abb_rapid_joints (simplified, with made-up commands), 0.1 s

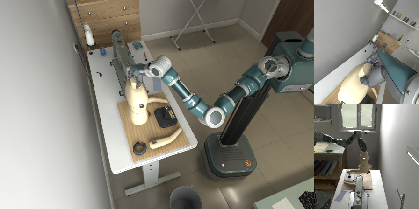R joints 55 50 74 88 -68 -81 28, 18 -787 410, -2 -29 -96, -86 -49 17, 42, tips 15 18 124, 21 72 125, 4 77 126, -13 71 122, -28 71 109. Torso joints 757. Base. Camera 729 -730 1102, -63 5 -78, 7 100 1
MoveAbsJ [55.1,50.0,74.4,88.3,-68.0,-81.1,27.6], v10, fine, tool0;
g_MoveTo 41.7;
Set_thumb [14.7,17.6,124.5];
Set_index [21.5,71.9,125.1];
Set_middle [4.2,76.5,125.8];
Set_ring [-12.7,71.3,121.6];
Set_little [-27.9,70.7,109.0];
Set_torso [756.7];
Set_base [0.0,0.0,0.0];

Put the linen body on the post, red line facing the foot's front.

MoveAbsJ [55.7,48.4,73.1,97.5,-68.1,-84.9,20.5], v400, fine, tool0;
g_MoveTo 26.9;
Set_thumb [15.7,43.6,118.5];
Set_index [20.3,59.7,122.2];
Set_middle [4.5,67.1,123.5];
Set_ring [-12.2,68.3,120.8];
Set_little [-27.8,70.6,109.0];
Set_base [0.0,0.1,0.0];
